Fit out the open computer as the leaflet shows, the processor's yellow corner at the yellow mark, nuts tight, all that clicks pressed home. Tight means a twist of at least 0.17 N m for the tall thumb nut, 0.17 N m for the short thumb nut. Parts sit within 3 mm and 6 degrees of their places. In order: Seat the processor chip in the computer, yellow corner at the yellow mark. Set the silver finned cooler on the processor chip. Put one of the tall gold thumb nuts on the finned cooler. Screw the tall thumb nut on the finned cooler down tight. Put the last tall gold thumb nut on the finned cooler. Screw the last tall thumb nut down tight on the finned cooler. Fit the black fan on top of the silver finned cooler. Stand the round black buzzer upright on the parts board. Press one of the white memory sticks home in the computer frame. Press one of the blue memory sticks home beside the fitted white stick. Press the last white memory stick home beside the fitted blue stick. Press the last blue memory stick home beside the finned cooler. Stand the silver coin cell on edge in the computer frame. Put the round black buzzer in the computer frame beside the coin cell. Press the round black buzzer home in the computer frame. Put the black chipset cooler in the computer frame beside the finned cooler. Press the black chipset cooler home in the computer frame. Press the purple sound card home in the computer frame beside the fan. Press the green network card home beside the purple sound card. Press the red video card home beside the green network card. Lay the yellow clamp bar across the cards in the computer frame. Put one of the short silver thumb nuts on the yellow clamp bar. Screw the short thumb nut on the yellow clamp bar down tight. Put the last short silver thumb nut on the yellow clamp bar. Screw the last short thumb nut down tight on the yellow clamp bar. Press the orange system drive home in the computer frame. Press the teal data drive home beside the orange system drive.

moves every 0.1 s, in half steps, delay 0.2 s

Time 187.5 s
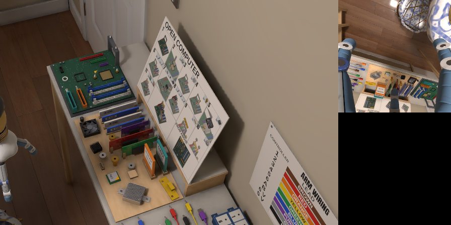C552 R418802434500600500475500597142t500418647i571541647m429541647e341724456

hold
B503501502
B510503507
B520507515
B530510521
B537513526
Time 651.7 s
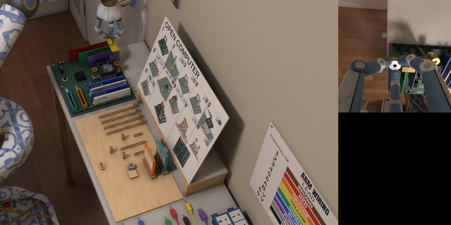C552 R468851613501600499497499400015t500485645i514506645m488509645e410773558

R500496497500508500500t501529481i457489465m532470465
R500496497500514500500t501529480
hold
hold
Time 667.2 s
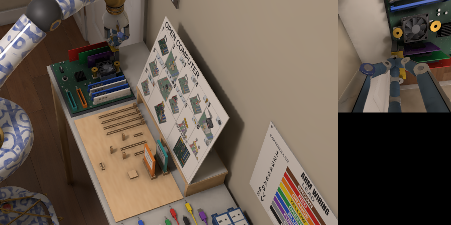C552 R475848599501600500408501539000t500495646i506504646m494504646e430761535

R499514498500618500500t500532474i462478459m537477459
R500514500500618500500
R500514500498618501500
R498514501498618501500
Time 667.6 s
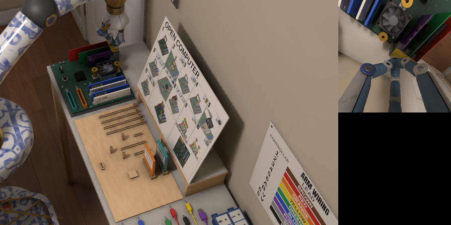C552 R475848599501600500467500595000t500496646i506503646m496504646e426760538

R500514500500618500500
R500514500500618500500e477504522
R501514502501618502500
R501514502500618500500
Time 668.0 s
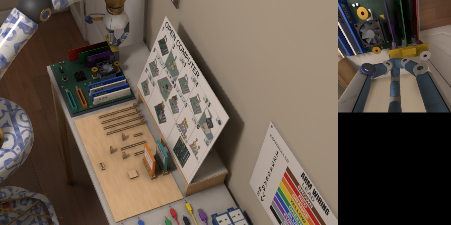C552 R475848599501600499550500587000t500496646i506503646m496504646e422760542

R501514502500618500500
R501514502500620500500
R503514500500618500500
R503514500500618500500
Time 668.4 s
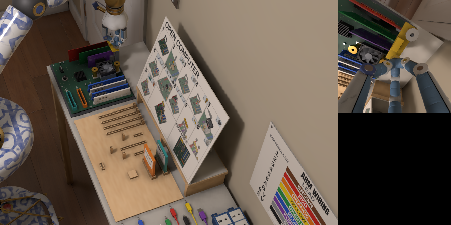C552 R475848599501600499598500518000t500496646i505503646m496504646e418761546

R503514500500618500500
R503516500500618500500
R503516500500618500500
R503516497500620500500
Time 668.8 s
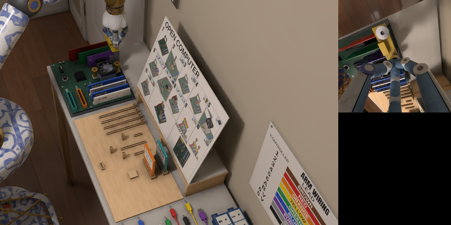C552 R474848599500600500578500437000t500496646i505503646m496504646e415762549

R503516497499620498500
R503516497497618500500
R503516497498614501500
R503516497498594501500
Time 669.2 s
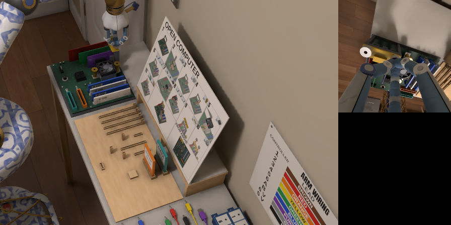C552 R474848599501600500503500400000t500495646i505503646m496504646e411764552

R503516497500570500500
R503516497499538498500
R502516496497514500500
hold
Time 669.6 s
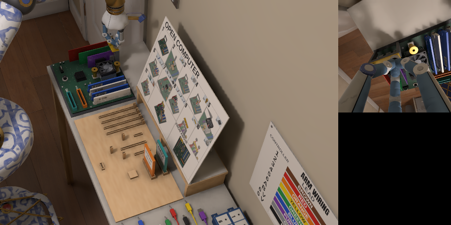C552 R475848599501600501445501416000t500496646i505503646m496504646e410765554

hold
R500502497
R500492497498496501500
R500490500500476500500e497498500
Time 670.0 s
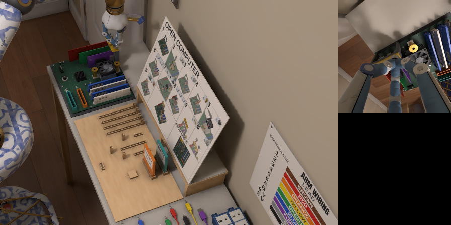C552 R475848599501600500443500418000t500495646i505503646m496504646e409765554

R500494500500452500500
R498500501500422500500
R500500500500398500500
R499498498500388500500
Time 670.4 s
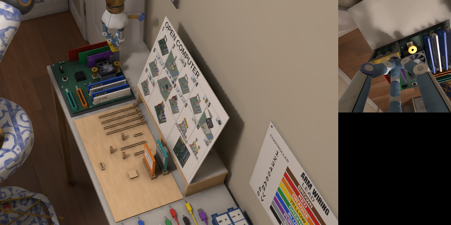C552 R475847599501600499465500406000t500496646i505503646m496504646e410764553

R499498498500386500500
R500498500500386500500t500530477i464479463m535479463
R500500500500388500500t500524482i470483472m529482472
R500500500500386500500t500518487i476487480m523486480
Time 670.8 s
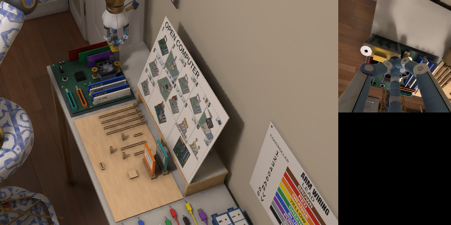C552 R474846599501600500545499411000t500496646i505503646m496504646e413762550

R500500500500386500500t500512492i483491488m516491488
R500498500500386500500t500506496i491496494m508496494
R500500500500386500500t500501499i497500499m502500499
R500500500500386500500t500501499
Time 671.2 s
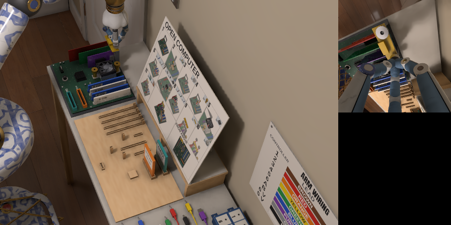C552 R474846599501600500596499473000t500495646i506504646m495504646e417760546

R502500499500386500500i497500498
R500500500500386500500
R500500500500388500500
R500500500499388498500
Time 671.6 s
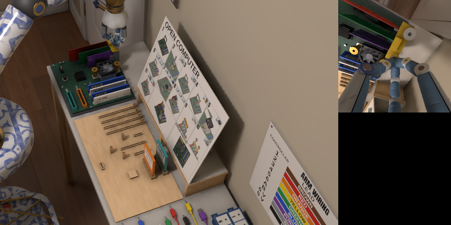C552 R475847599501600500584500554000t500493646i507505646m494505647e421759543

R500498500499386498500m503498498e512500492
R500500500498386501500
R500500500498386501500
R502500499500386500500
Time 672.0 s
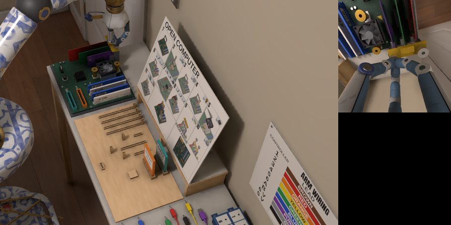C552 R475846599501600499516500599000t500493646i507505646m494505646e424760540

R499500498500386500500i496499499
R499500498500386500500
R500500500500390500500t500503499
R500500500500410500500m504498498
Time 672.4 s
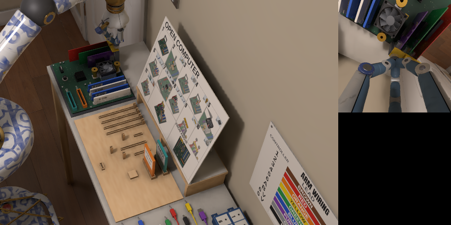C552 R475847599501600499437501578000t500493646i507505646m494505646e428760537

R500502500500434500500
R500510500500464500500i495499498
R500518500500492500500
R500514500500522500500
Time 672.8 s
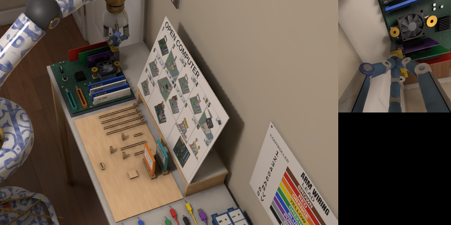C552 R475847599500600499404501529000t500494646i507505647m494506646e431761535

R500514500500550500500
R500514500500580500500t500515491i481490487m519489487
R500514500500604500500t500526481i468482471m532481471
R500512500500614500500t500532474i462478459m538478459
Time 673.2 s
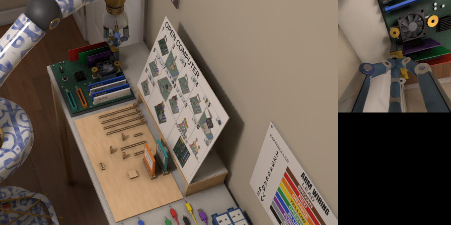C552 R475848599501600500413501549000t500494646i507505646m494505646e429761536

R500512500500616500500t500531475i463479461m536478461
R500510500500618503500i463479461m536478461
R500510500500618503500
R500510500498616501500t500531476m536477461
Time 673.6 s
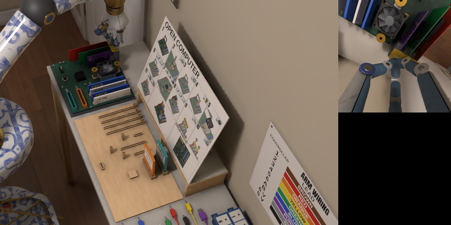C552 R475848599501600500476501597000t500496645i506504645m496505645e425760539

R500510500500616500500i462478461
R499510498500616500500
R499510498500616500500
R500510500498616501500
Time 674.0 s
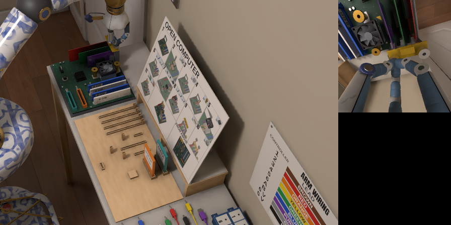C552 R475848599501600500556500583000t500496645i506504645m496505645e422760542

R500510500498618501500e478510524
R500512500500618500500
R500512500500618500500
R500512500500616500500
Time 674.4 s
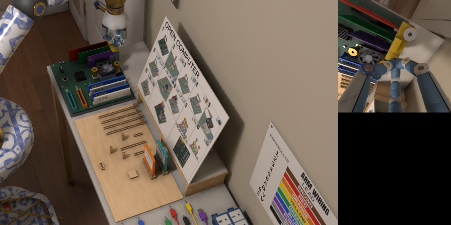C552 R475848599500600499599500513000t500496645i505504645m496505645e418761546

R500512500500616500500
R499512498500616500500
R499512498500616500500
R500512500498618501500
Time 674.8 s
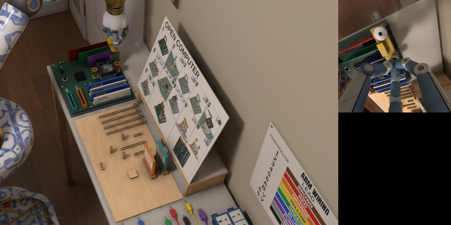C552 R475848599501600500576499435000t500496645i506504645m496505645e414762549

R500512500498618501500
R500512500500618500500
R500512500500612500500
R500512500500594500500
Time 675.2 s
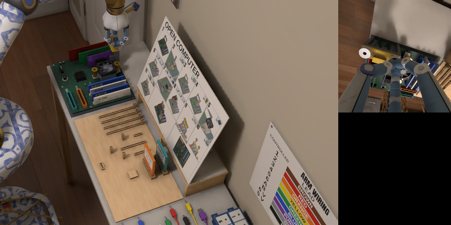C552 R475848599501600499502499400000t500496645i506504645m496505645e411764553

R500512500500568500500
R500512500500538500500
hold
R500512500498504501500
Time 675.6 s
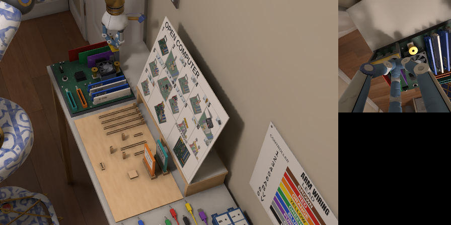C552 R475848599501600500446501416000t500496645i506504645m496505645e409765554

hold
hold
R500500500
R500492500500498500500
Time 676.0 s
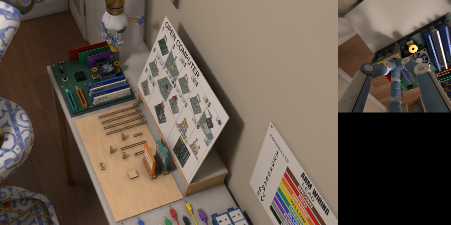C552 R475848599501600500444500417000t500496645i506504645m496505645e409766555

R500490500500478500500i462478460
R499492498500452500500m536477460
R500498500500422500500e506496495
R500498500500400500500
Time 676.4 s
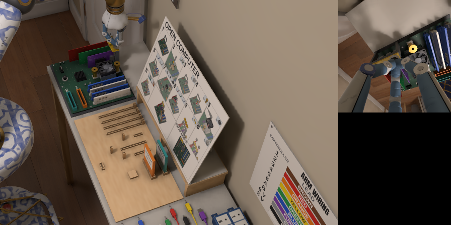C552 R475847599501600499454500411000t500496645i505504646m496505645e410764554

R498498501500390500500
R500498500500386500500
R500500500500386500500
R500500500500386500500t500526480i467481468m532480469
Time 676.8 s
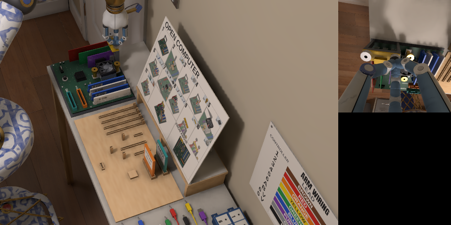C552 R474847599501600499524499403000t500496645i505504646m496505645e412763551

R499500498500386500500t500520485i473485476m526484477
R500500500500386500500t500514490i479489484m519488485
R500498500500386500500t500508495i487493492m512492492
R500498500500386500500t500502498i495499497m503497497
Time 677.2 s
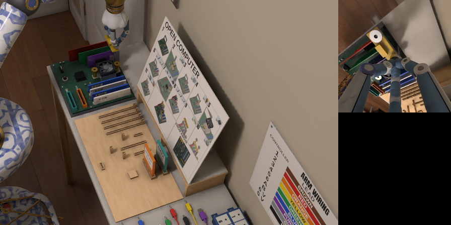C552 R474847599501600499589499454000t500496645i506504646m496505645e416761547

R502500499500386500500t500500499i498500499m501498499
R500500500498386501500
R500500500498386501500
R500500500500388500500
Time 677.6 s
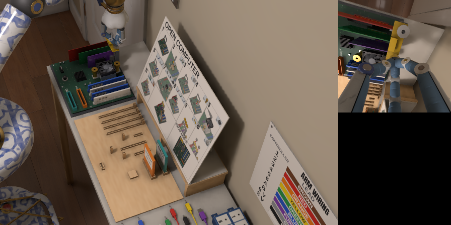C552 R475847599501600500593500536000t500493645i507504646m494505646e419760544

R500500500500388500500t500499501i499501501m500500501
R500500500500386500500
R500500500500386500500
R500500500500386500500t500502500m501499500
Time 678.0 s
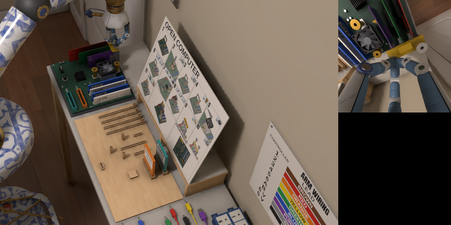C552 R475847599500600499536501593001t500492646i507505647m493505647e423760541

R499500498500386500500t500503497i494497495m506497495e512500490
R502500499500388500500t500516489i478488482m522488482
R500500500500388500500t500527479i466481465m534481465
R500500500500390500500t500522485i472485474m528484474
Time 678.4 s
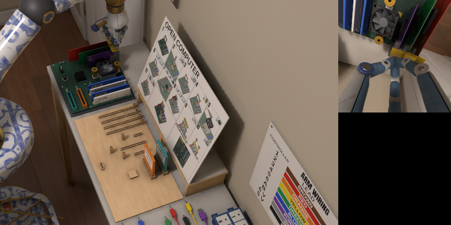C552 R475847599500600499454501589000t500493645i506505646m494504646e427760538

R499500498500410500500t500515490i479489483m521488483
R500502500500434500500t500508494i487493490m513492490
R500510500500464500500t500502498i495497496m505497496
R500516500502492499500t500497501i501500500m499500500
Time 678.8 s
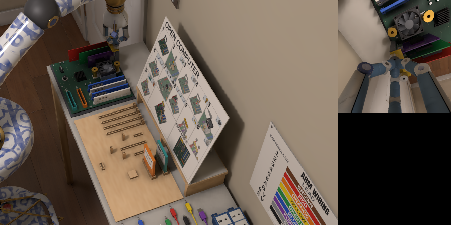C552 R475847599500600499407500537000t500494644i505504645m495504645e430761536

R500514500502522499500
R502510499500550500500
R500510500498580501500t500511493i485491489m515491489
R500510500498602501500t500523484i471483474m528483474
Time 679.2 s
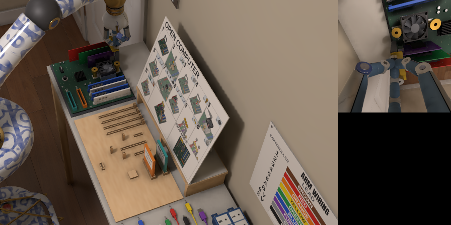C552 R475849599501600500407501537000t500492644i506504644m493504644e429761536

R500510500500614500500t500529478i465480463m535479463
R500508500500616500500i465480464
R500506500500616500500m534480465
R500506500500616500500t500528480m535480465
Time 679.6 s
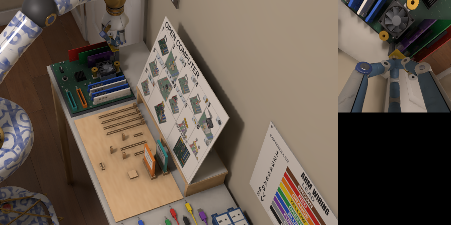C552 R475849599501600500456501590000t500494643i505503643m495503643e426760539

R500506500501616502500
R500506500501618502500i465480464
R498508501498616501500t500528479i464479464m535479464
R497508500498616501500
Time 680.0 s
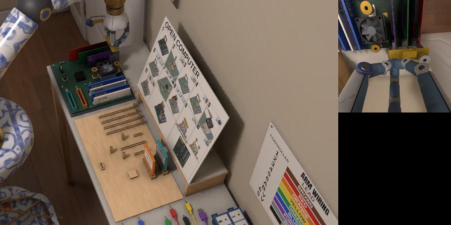C552 R475849599501600500538500593000t500495643i505503644m495503644e422760542

R497508500500616500500m536479463
R500508500500616500500i464479463m536479463
R500510500500618500500
R500510500500618500500t500529478e479508521
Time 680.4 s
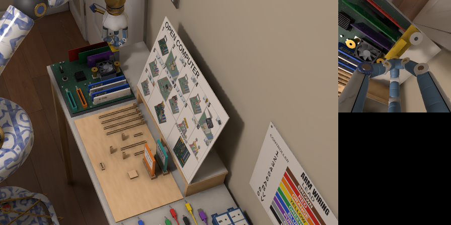C552 R475848599501600499594500534000t500495644i505503644m495503644e419761545

R500510500500616500500e477510522
R500510500500616500500
R500510500500616500500
R500510500500616500500
